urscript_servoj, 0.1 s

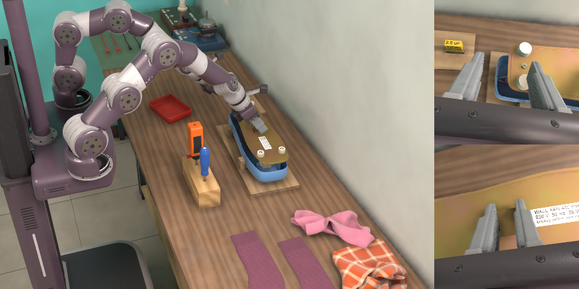R joints -12 48 -9 96 140 -13 51, 639 -103 142, 57 -3 -82, -5 -100 1, 24. L joints -12 8 57 74 19 -12 165, 614 91 166, 79 -9 -61, -11 -99 1, 58. Torso joints 647. Base. Camera 5 -1496 1206, 26 76 -60, 95 -32 1
servoj([-0.2027, 0.8452, -0.1581, 1.6833, 2.4480, -0.2312, 0.8851]) # right
rq_move(191) # right
servoj([-0.2042, 0.1322, 1.0019, 1.2894, 0.3381, -0.2113, 2.8744]) # left
rq_move(97) # left
set_torso([0.647])
set_base([0.000, 0.000, 0.0000])

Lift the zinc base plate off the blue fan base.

servoj([-0.1400, 0.8249, -0.1545, 1.6881, 2.4400, -0.2507, 0.9002]) # right
rq_move(254) # right
set_base([0.000, 0.000, -0.0002])
